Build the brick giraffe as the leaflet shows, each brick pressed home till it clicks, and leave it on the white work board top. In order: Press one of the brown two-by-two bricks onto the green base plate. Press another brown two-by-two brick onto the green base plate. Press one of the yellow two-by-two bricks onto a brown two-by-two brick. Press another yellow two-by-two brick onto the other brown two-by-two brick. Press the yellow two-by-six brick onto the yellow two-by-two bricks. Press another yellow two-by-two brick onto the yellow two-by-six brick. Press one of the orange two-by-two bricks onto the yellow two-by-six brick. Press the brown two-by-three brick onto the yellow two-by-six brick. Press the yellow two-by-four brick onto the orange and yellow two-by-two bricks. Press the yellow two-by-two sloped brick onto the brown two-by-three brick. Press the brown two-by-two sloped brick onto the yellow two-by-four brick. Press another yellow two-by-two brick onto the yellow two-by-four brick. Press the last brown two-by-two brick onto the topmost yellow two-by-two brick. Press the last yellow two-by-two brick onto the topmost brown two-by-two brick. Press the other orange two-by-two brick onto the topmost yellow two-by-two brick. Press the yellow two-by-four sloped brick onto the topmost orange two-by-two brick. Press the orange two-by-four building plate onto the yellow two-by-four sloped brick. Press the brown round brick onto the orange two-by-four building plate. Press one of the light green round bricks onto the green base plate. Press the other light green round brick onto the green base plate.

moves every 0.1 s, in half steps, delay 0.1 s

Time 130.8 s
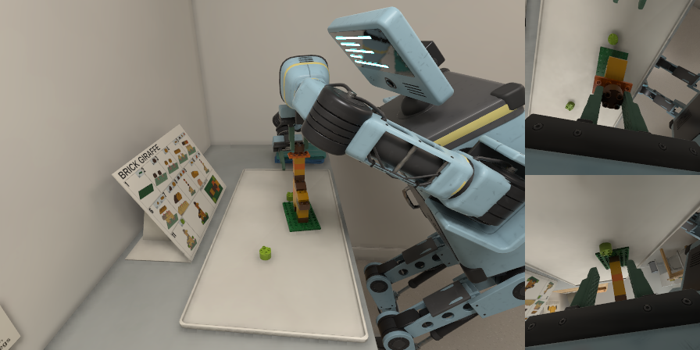C526 R528608482508569429599500512044e587578563 L530573444500600500600500508030e536533369

L500506500
L500510502500502500500
L500512502
L500514500
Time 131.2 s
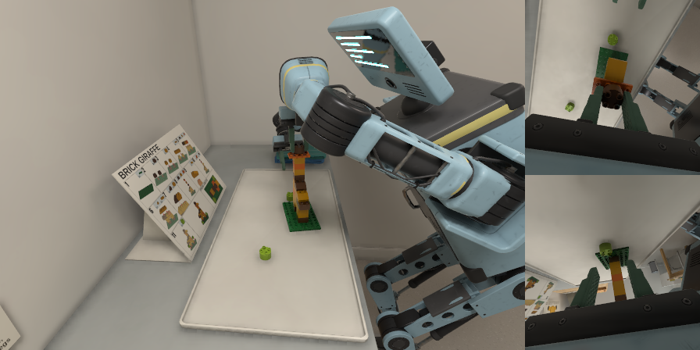C526 R528608482508569429599500512044e587578563 L530575445500600500600500507030e536534369

L500518500
L500522500
L500522500500500500500
hold
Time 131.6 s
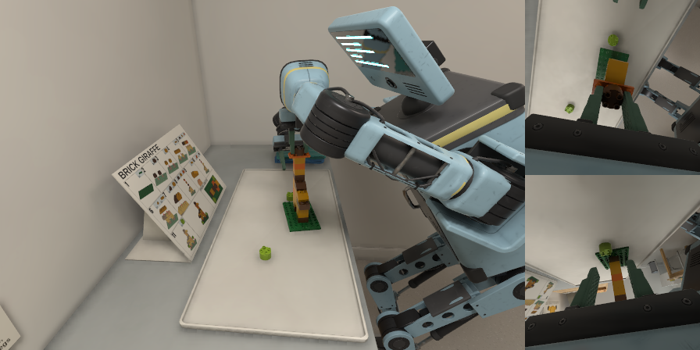C526 R528608482508570429599500512044e587578563 L530576444499600500600501507030e535534369

hold
L500510500
L500502500500500498511
hold
L500502500
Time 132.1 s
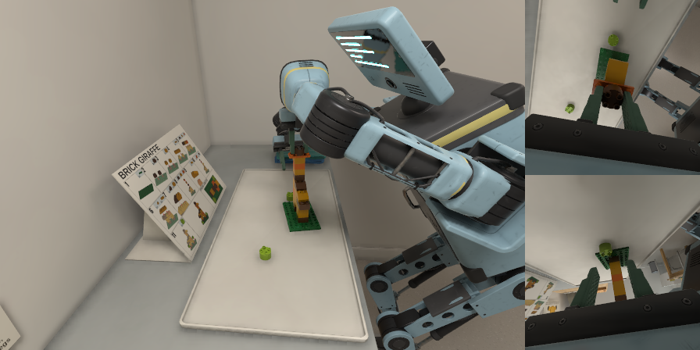C526 R528608482508569429599500512044e587578563 L530576445499600500600501507034e535534369

hold
L500496500
L498476498
L495456493
